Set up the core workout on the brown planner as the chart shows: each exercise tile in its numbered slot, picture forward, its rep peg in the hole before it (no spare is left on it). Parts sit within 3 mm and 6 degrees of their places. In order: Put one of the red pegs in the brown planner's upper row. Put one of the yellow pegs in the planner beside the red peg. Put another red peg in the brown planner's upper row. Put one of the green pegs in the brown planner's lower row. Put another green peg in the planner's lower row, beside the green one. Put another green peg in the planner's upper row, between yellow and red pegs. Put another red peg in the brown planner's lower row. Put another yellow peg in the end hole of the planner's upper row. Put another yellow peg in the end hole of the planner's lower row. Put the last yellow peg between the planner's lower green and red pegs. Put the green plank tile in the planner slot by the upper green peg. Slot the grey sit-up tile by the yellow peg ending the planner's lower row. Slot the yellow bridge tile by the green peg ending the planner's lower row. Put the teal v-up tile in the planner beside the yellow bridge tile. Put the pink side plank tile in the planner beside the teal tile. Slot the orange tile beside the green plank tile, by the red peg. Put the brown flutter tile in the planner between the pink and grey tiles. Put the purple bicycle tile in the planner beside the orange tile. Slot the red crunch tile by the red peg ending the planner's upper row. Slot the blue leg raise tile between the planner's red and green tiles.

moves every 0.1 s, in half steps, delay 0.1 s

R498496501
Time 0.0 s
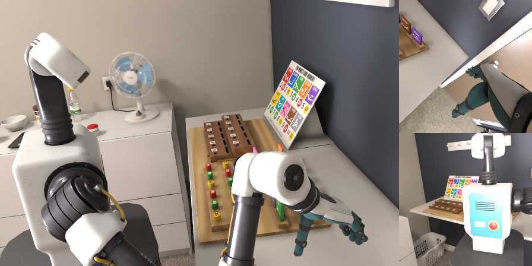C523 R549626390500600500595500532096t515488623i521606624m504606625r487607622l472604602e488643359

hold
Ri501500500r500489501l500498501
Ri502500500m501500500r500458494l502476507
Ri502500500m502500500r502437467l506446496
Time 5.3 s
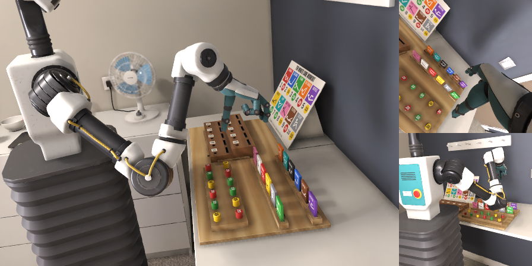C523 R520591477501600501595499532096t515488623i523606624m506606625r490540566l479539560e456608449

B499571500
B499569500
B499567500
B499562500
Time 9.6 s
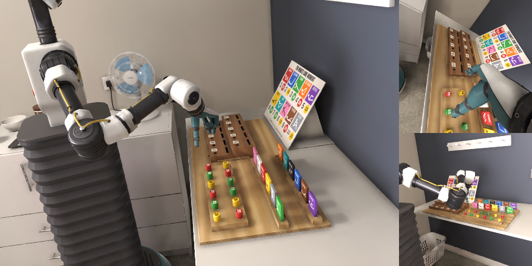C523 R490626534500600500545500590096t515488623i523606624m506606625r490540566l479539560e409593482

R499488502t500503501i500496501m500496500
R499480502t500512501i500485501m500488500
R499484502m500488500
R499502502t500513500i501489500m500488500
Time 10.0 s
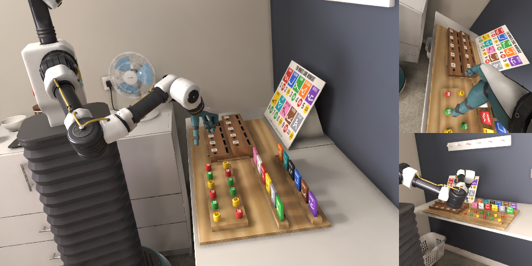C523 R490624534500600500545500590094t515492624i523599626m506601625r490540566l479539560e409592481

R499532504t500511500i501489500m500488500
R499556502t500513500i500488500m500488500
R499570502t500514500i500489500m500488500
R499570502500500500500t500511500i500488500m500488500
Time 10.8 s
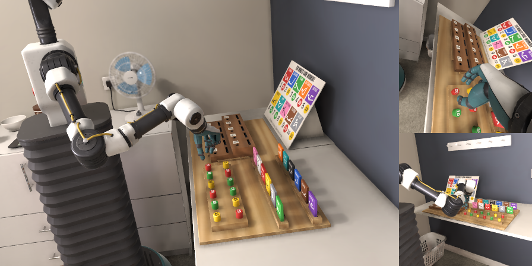C523 R490643534500600500545500590036t515521624i524572626m506572625r490540566l479539560e406604488

R499516502t500502499i500497499m500497499l500500499
R498508501t501510498i499494499m500495498r500501498l500500498
R498504501t500501500i500499500m501500500r500501500l500500499
R499502502i500502501m500501501l500500501
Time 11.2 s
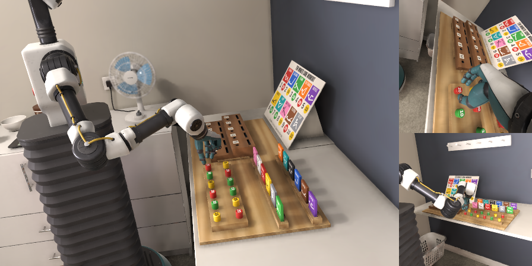C523 R490647534500600500545500590028t515525624i524568625m506568624r490540566l479539559e405607490

Rr500500501l500500501
hold
hold
R499514504
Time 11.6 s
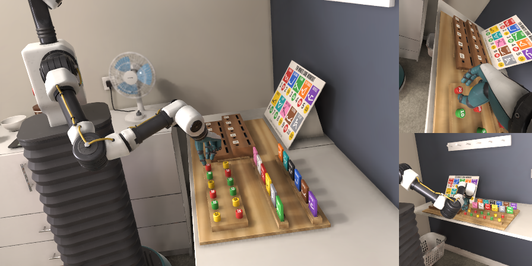C523 R490648534500600500545500590030t515524624i524569626m506569625r490540566l478539560e405607490

R499528504t500505500i500493500m500495500
R499532504
R499522502t500505500i500493499m500495500
Rt500504500i500493499m500495500
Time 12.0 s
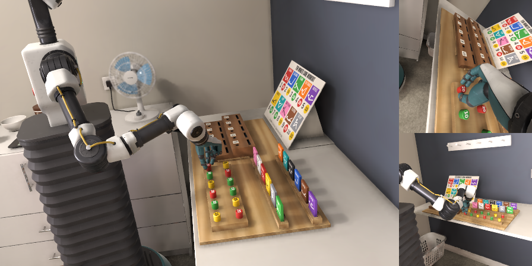C523 R490653534500600500545500590021t515528624i524563626m506565625r490540566l478539560e405610493

R498502501t500504500i500494500m500495500
Rt500504500m500495500
Rt500502499i500499499m500499499
Rt500506498i499498498m500498498r500500499l501500499
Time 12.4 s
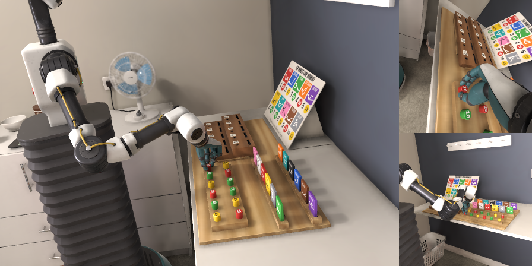C523 R490654534500600500545500590015t515530625i524559626m506561626r490540566l478539560e404611494

R499494502t501511497i499496498m500496498r500500497l501500497
R499474502t501512497m500495498
R499448504i499495499r500500497l501500497
R500426508i499494498m500494497r500500497l501501497
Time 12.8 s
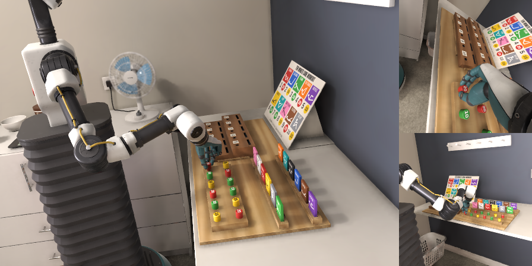C523 R490651534500600500545500590014t515532624i524559625m506561625r490540563l479539557e404610493

R503418519
R511436555m500494498r500500497l500500498
R522464591r500500497l500500498
R527488618
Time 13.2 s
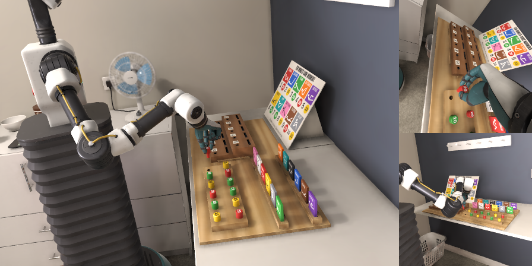C523 R491638541500600500545500590013t515532624i524559625m506561625r490540560l479540554e408607492

R530494623r500501497l500501498
R527498624
R526496622499500498500
R525496619
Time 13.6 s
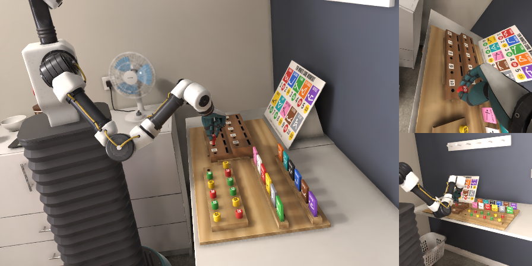C523 R498638565500600500545500590013t515532624i524559625m506561625r490541557l479541552e418621524

R525496619r500501499l500501499
R525496619
R525496619
R526496620r499502499
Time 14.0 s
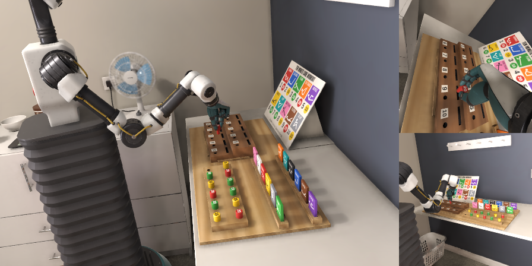C523 R504638589500600500545500590013t515532624i524559625m506561625r490542556l478541551e423621553

R525496619
R525496619
R526496620499500496500
R526496620
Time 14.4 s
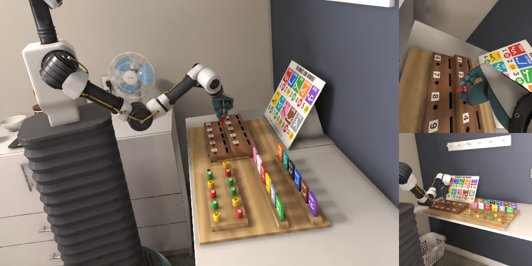C523 R509638613500600499544500590013t515532624i524559625m506561625r490543556l478542551e427613574

R526496615
R520498597
R515502571
R508508538
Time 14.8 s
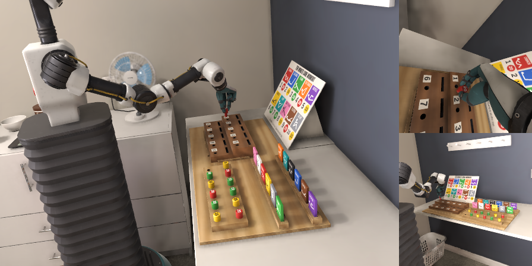C523 R514638635501600499544501590013t515532624i524559625m506561625r490543556l478542551e431600587

R503514513
R498512499
R498506499
R498500499
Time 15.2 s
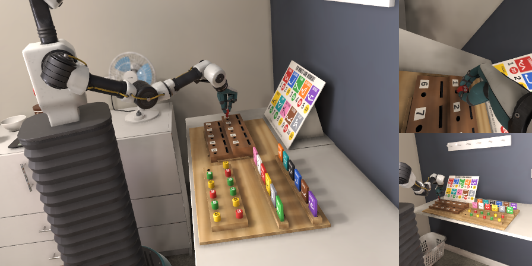C523 R515640638502600499544500590013t515532624i524559625m506561625r490543556l478542551e432596589

hold
hold
hold
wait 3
R496496499
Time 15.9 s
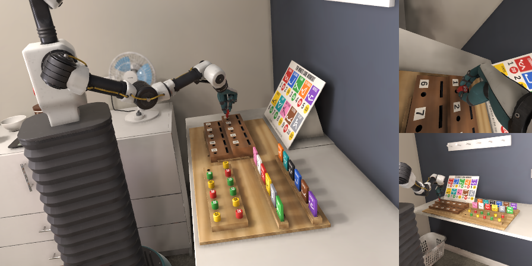C523 R516641638502600499544500590013t515532624i524559625m506561625r490543556l478542551e432597588

hold
hold
hold
R497496503496500499500
R497498503492500498500
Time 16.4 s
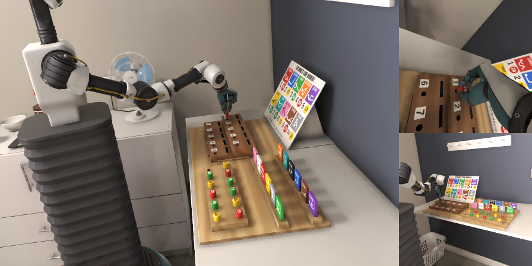C523 R515641637502600499544500590013t515532624i524559625m506561625r490543556l478542551e432597588

R497502503
R498508501
R498514501
R496514501
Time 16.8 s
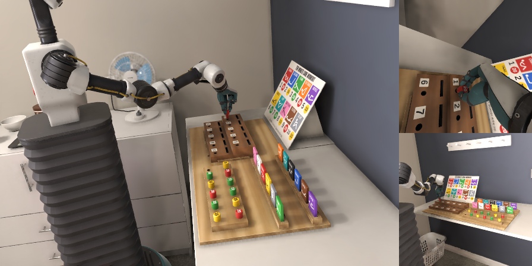C523 R516642638503600496544502590013t515532624i524559625m506561625r490543556l478542551e432596589

R496510501
hold
hold
hold
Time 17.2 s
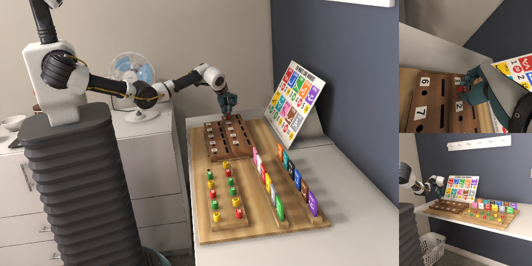C523 R515644638503600496544502590013t515532624i524559625m506561625r490543556l478542551e432596589

R498506499
R498514499t501508498i499496499m500495498
R498514499t500503499i500499499m500498499
R498506501t500499500i500501500m500501500
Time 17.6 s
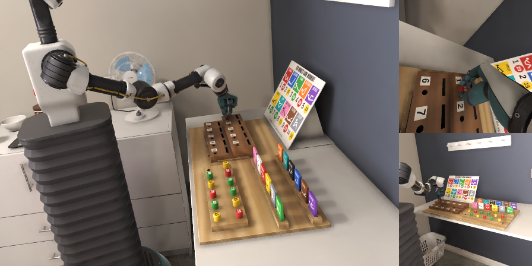C523 R515646638503600496544502590014t515531624i524559625m507561625r490543556l478542551e432596589

Rt500497500i500503500m500503500
R496494501t500495500i500505500m500505500
R496474501t500492500i500510500m500508500r500498504l500499504
R497452497t500496500i500508500m500506500l500499503
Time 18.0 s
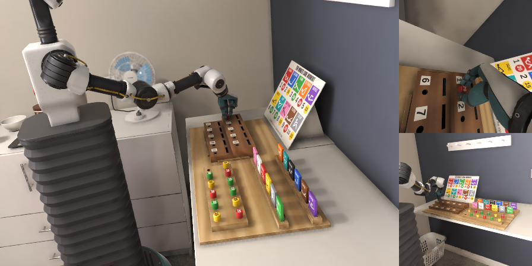C523 R515647638503600496544502590022t515527624i524563625m507565625r490543556l478542551e432596589

R496426478m500503500r500498507l501498506
R493420450i499501500r500500504l500500503
R490438418r500500504l500501503
R488466395501500502500l500500502
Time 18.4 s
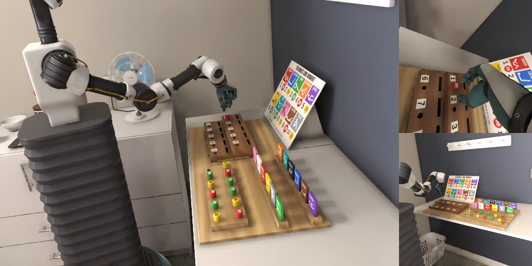C523 R515633631503600496545502590031t515524624i524570625m507570625r490541563l478540556e431598588

R488486382r500500502
R488494380501500502500r500500502
R488498382l501500501
R488498382r500499501l501500501
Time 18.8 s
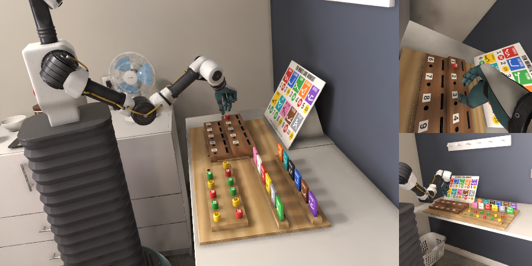C523 R513631608503600497545501589030t515524624i523569625m507570625r490541565l478540558e431608575

R488498382501500502500
R488498380l500499501
R488498382
R487498384
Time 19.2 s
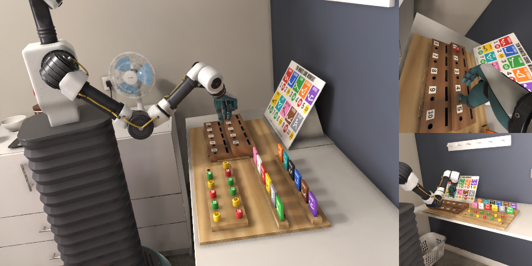C523 R511631584502600498545501589030t515524624i523569625m507570625r490540566l479539559e430615556

R487500384501500502500
R488502382
R487508384
R487516384501500502500
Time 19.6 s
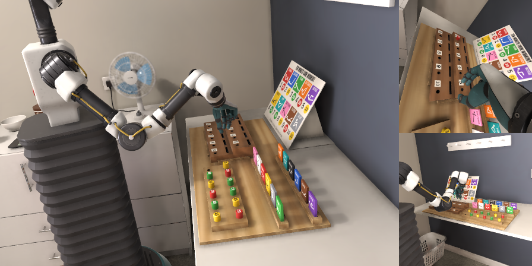C523 R508632560501600499545501589030t515524624i523569625m507570625r490540566l478539560e428616531

R489530393
R490544402502500501500
R492554431
R494552463
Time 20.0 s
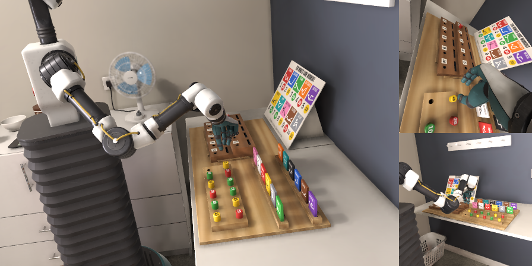C523 R506639538500600500545500589030t515524624i523569625m507570625r490540566l478539560e422611510

R497540489
R496526499
R499510502
R498504501
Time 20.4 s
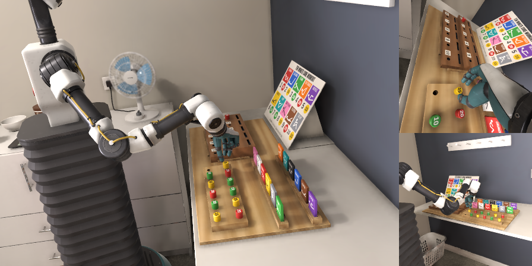C523 R506647535500600500545500590030t515524624i523569625m507570625r490540566l478539560e420612507

hold
hold
hold
R498512501
R498526501t500505500i500496500m500495500
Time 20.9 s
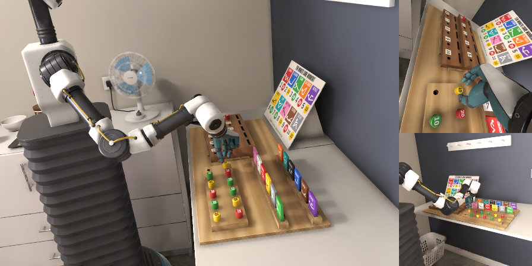C523 R506648535500600500545500589030t515524624i523569625m507570625r490540566l478539560e419612508

R498532501
R498522501i500496500m500495500
R498510501t500504500i500496500m500494500
Rt500504500i500496500m500495500
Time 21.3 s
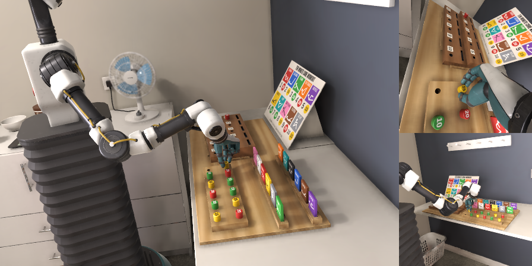C523 R506653535500600500545500589022t515529624i523566625m507565625r490540566l478539560e419614509

Ri500496500m500494500
Rt500499500i500496500m500499499
R498498501i500496500
R498494501i500495500
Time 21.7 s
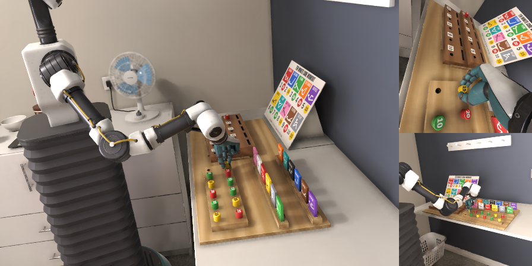C523 R506654535500600500545500589016t515530625i523561625m507561626r490540566l478539560e419614509

R498476501t500505499i500500499m500497500
R498452501t500510498i500499499m499495499r500500498l501501498
R499426504t500508498i500500499m500496499r500500497
R498412514t500507498i499498499l501500497
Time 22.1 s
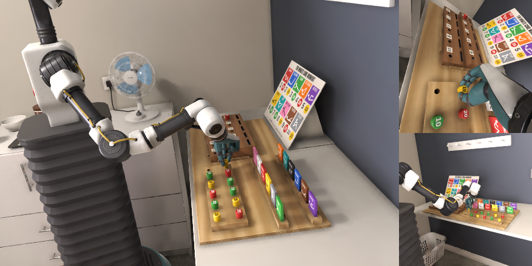C523 R506650535500600500545500589015t515530625i524560625m506561626r490540566l479539559e419613508

R502424544t500508498i499497499m500495498r500500497l500500498
R506448581r500500497l500500498
R511470607t500509498m499494497l501500498
R512480613498500499500t500508498r500500497l501501498
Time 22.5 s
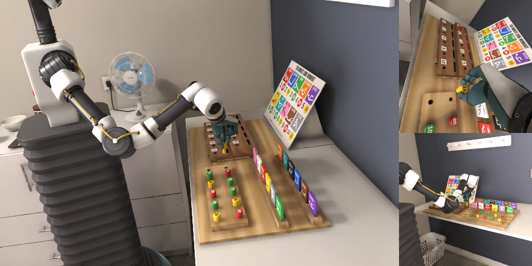C523 R507636543500600500545500589014t516531624i523560625m507561626r490540562l479540556e423612512

R511486617l501501498
R511490615m500495498r500501497l500500498
R511492615l500500498
R510496613499500498500
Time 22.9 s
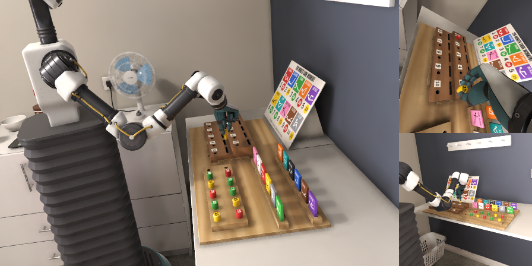C523 R510634566500600500545500589014t516531624i523560625m506560625r490540559l479540554e429616535

R509496615
R510498613t500509497r500501499l500501499
R511498615
R510502613499500498500i500496499m500494497r500501499
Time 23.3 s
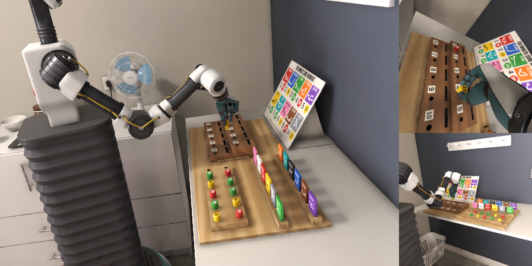C523 R513633589501600499545500589014t516531624i523560625m506560625r490541557l479541552e431614558

R509502615t500510497m500493497r500501499l500501499
R509506608t500511497
R507514587i499496499r499501499
R504520559
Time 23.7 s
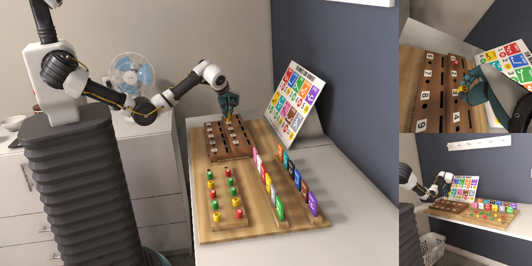C523 R516635612501600498545501590014t516531624i524559625m506560625r490542556l478542551e432607575

R500522529501500498500
R499516510
R498510499t500507499i499498500m500494498
R498504501
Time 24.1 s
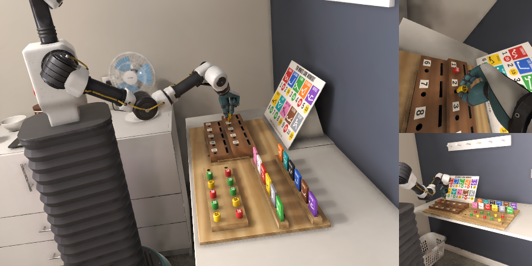C523 R517639620502600498545501590014t516531624i524559625m506560625r490543556l478542551e432604579

Ri499498499
Rt500508498
hold
hold
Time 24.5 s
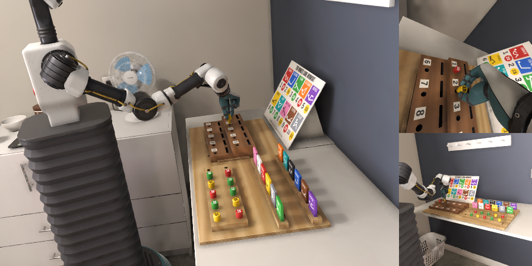C523 R517640620502600499545500589015t515531625i523560625m507560626r490543556l478542551e432605579

R498496501498500501500
R499496502496500505500
R499500504
R498506501
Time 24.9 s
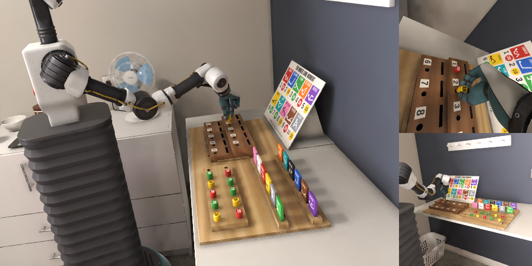C523 R517640620500600497545502590014t515531625i523560625m507560626r490543556l478542551e432604579

R496512501
R498514501
hold
R498502501
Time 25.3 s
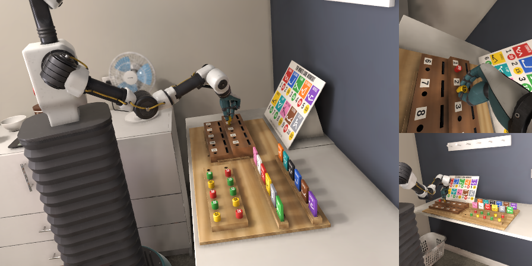C523 R517643620500600497545503589014t515531625i523560625m507560626r490543556l478542551e433603579

hold
hold
R498506501
R496514501t500506499i500498500m499496498
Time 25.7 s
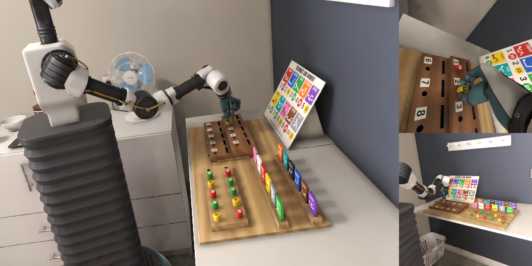C523 R517644620500600497545503589014t515531625i523560625m507560626r490543556l478542551e433604579

R496514501t500502500i500499500m500498500
R498506501t500499500i500501500m500501500
Rt500497500i500504500m501503500
R498494499t500495500i500506500m500505500
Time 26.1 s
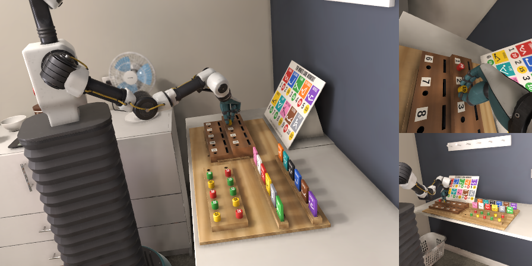C523 R517647620500600497544503590016t515530625i523560625m507561626r490543556l478542551e432604579

R498476499t500493499i500508500m500509499r500500503l500498503
R497456495t500496499m500507499r500499504l500499503
R494444471t500499500m500504500r500498507l501498505
R490448441r500499504l501499502
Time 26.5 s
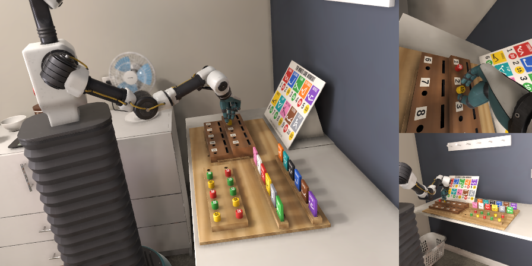C523 R517643620500600497545503589030t515523624i523568625m507569625r490542558l478541553e433604579

R488464409t500501500r500501504l500500502
R488476395r500500502l501499503
R488488387r500500502
R488492387l501499503
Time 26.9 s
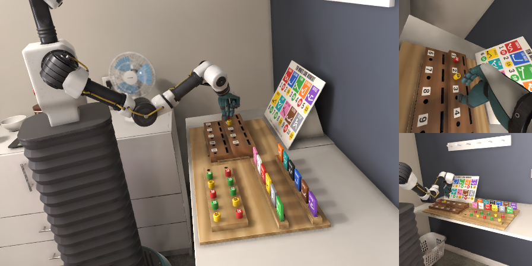C523 R515635604500600497545502589030t515524624i523569625m507570626r490542563l478540556e432609569

R488496389502500501500r500500501
R486498388r500499501
R488498389
R488496389r500499501
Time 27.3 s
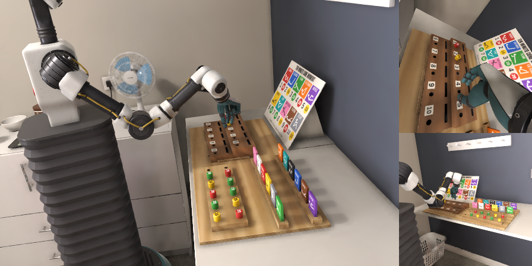C523 R513635581500600498545501589030t515524624i523569625m507570626r490541565l479539559e431615550

R488496389
R486496386502500501500
R486496386
R488496387
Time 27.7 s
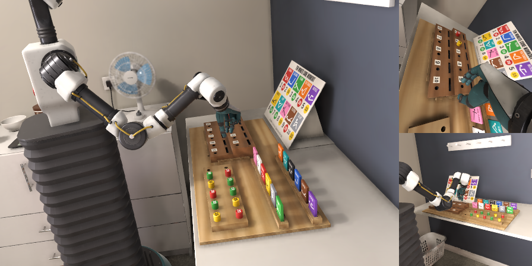C523 R511635558500600499545501589030t515524624i523569625m507570626r490540566l479539559e429614528

R488498389
R488502389
R488516395
R489532407502500501500
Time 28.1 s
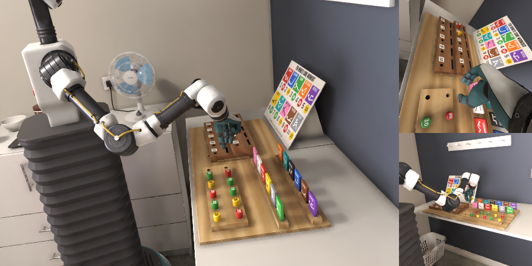C523 R509635534500600499545501590030t515524624i523569625m507570626r490540566l479539559e424608507

R491546437
R495548467
R498538493
R498524501
